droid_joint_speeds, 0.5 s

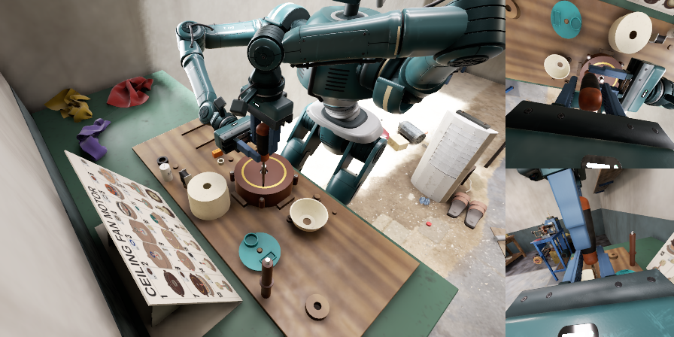R joints 94 29 -112 101 -133 -27 40, 447 101 1042, 3 100 0, 100 -3 -1, 26. L joints 135 25 -122 95 -50 79 53, 446 107 1080, 0 -1 -100, -2 -100 1, 46. Torso joints 359. Base. Camera 784 460 1485, -46 -54 -71, -75 66 -1

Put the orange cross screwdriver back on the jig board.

[0.11, 0.11, 0.08, 0.26, 0.16, 0.61, -0.06, 0.88, 0.11, -0.02, 0.15, -0.28, 0.12, 0.35, -0.19, 0.58, 0.000, 0.000, 0.000, 0.000]
